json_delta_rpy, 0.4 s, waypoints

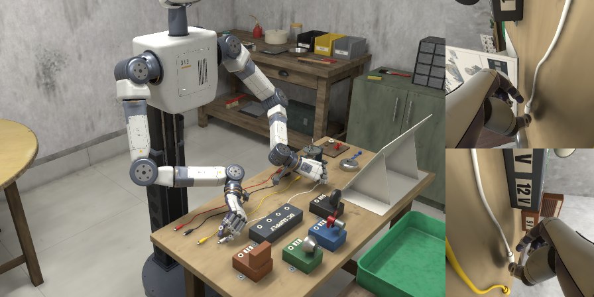R 476 -193 21, -1 -79 -61, 100 -5 5, 11, tips 15 28 124, 15 65 125, 6 44 74, -10 40 66, -22 39 59. L 502 342 20, 7 79 -61, -100 5 -5, 11, tips 15 -28 124, 15 -65 125, 6 -43 74, -10 -40 66, -21 -39 60. Base. Camera 1298 -981 937, -64 62 -46, 70 72 -2

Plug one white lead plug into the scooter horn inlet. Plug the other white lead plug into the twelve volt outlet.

{"right": {"position": {"x": 0.0, "y": 0.4, "z": -10.6}, "rotation": {"roll": 0.1, "pitch": 0.0, "yaw": 0.0}, "thumb": {"thumb_x": 0.0, "thumb_y": 0.1, "thumb_z": 0.0}, "index": {"index_x": -0.4, "index_y": 0.6, "index_z": -0.1}, "middle": {"middle_x": -0.2, "middle_y": 0.0, "middle_z": -0.8}, "ring": {"ring_x": -0.1, "ring_y": 0.2, "ring_z": -0.4}, "little": {"little_x": 0.4, "little_y": 0.0, "little_z": -0.3}}, "left": {"position": {"x": -0.3, "y": -0.4, "z": -10.6}, "rotation": {"roll": -0.6, "pitch": -0.6, "yaw": -0.3}, "grip": 0.11, "thumb": {"thumb_x": -0.1, "thumb_y": 0.2, "thumb_z": -0.2}, "index": {"index_x": -0.3, "index_y": -0.5, "index_z": 0.0}, "middle": {"middle_x": -0.1, "middle_y": -0.1, "middle_z": 0.3}, "ring": {"ring_x": -0.8, "ring_y": -0.1, "ring_z": -0.4}, "little": {"little_x": 0.6, "little_y": 0.0, "little_z": -0.4}}, "base": {"forward": 0.0, "left": -0.1, "turn_left": 0.0}}
